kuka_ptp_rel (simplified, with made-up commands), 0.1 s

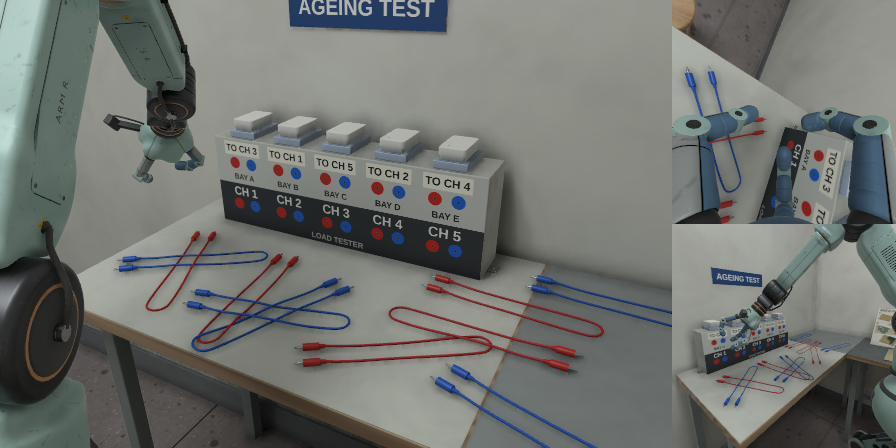R joints -34 20 108 79 19 -50, 440 425 198, 29 66 -69, 91 2 41, 50, tips 0 -40 143, 25 15 133, -25 15 133. Torso joints 218. Base. Camera -153 -468 546, 71 56 -43, 61 -79 -3

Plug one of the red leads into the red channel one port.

PTP_REL {A1 -2.56, A2 3.73, A3 -2.84, A4 0.27, A5 -6.15, A6 6.74}
GRIP(34.1)
SET_thumb({thumb_x 0.0, thumb_y 5.0, thumb_z -2.0})
SET_index({index_x 1.7, index_y 0.6, index_z 0.2})
SET_middle({middle_x -1.7, middle_y 0.6, middle_z 0.2})
